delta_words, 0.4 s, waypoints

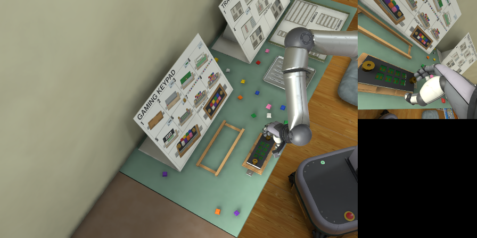R 213 1258 663, 0 100 0, -47 0 88, 44, tips 12 13 104, 20 72 105, 6 68 106, -8 34 55. Base. Camera 1312, -9 85 52, 99 10 0

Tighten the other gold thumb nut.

R right 14 up 1 away 23 ccw 61 close 4t500500500i500495500m499498499r500500500 B500500500
